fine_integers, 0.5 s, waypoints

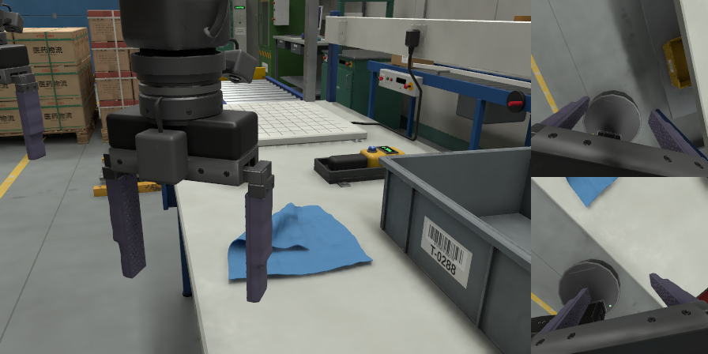R 284 -364 141, 0 0 -100, 0 -100 0, 110. L 461 31 173, 0 0 -100, 0 -100 0, 110. Camera -27 -534 359, 89 29 -35, 31 -95 0
28441,-36441,14126,-31408,1,14,11000,46112,3108,17269,-31411,-1,4,11000

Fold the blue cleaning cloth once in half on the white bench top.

31720,-37866,13754,-31488,1568,-307,7000,46316,-899,16818,-31571,1560,-589,7000
